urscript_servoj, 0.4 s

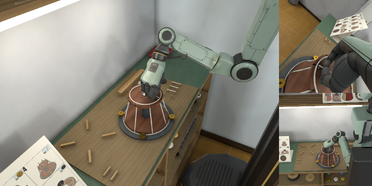R joints -14 1 113 36 -99 -66, 436 216 176, 5 0 -100, 0 100 0, 0, tips 23 46 128, 25 63 131, 8 53 79, -14 51 71. Torso joints 841. Base. Camera 105 840 779, 42 -65 -63, -86 -51 -5
servoj([-0.2490, 0.0259, 1.9728, 0.6213, -1.7285, -1.1500])
rq_move(255)
set_thumb([0.023, 0.046, 0.128])
set_index([0.025, 0.063, 0.131])
set_middle([0.008, 0.053, 0.079])
set_ring([-0.014, 0.051, 0.071])
set_torso([0.841])
set_base([0.000, 0.000, 0.0000])

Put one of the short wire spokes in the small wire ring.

servoj([-0.2506, 0.0225, 1.9456, 0.6209, -1.7073, -1.1733])
rq_move(254)
set_thumb([0.023, 0.048, 0.127])
set_index([0.025, 0.061, 0.130])
set_middle([0.008, 0.053, 0.080])
set_base([0.000, 0.000, 0.0003])
